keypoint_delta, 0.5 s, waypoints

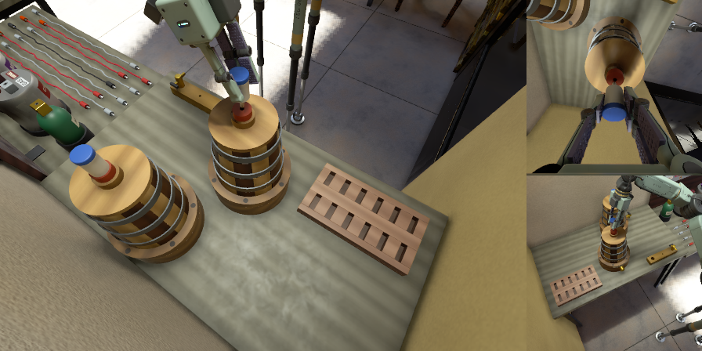R -42 298 318, 32 94 -11, 33 0 94, 30. Base. Camera 652, -1 89 45, 100 1 0

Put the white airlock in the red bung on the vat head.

R497519501505499510498498493
